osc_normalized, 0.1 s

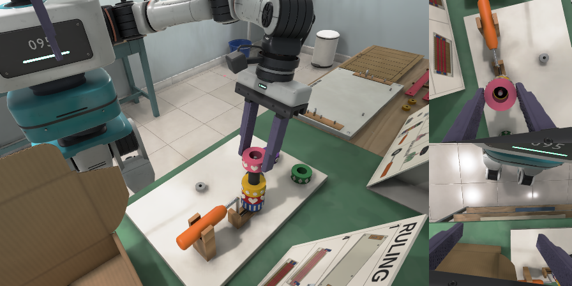R 301 -49 380, 0 0 -100, 0 100 0, 128. L 588 280 185, 3 -21 -98, -99 -11 -1, 54. Base. Camera 889 10 549, -67 39 -63, 54 84 -5

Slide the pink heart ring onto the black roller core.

[0.000, 0.000, 0.000, 0.000, 0.000, 0.000, -1.00, 0.000, 0.000, -0.008, 0.000, 0.000, 0.000, 0.32, 0.000, 0.000, 0.000]
